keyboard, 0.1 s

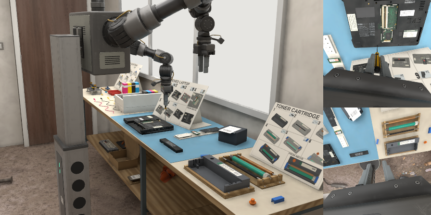R 194 216 1611, 0 100 0, 48 0 -88, 30. L 27 505 2159, 0 100 0, -18 0 98, 14. Base. Camera 1457, 0 24 97, 100 0 0

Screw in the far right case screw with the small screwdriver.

L> s1 e4 x14
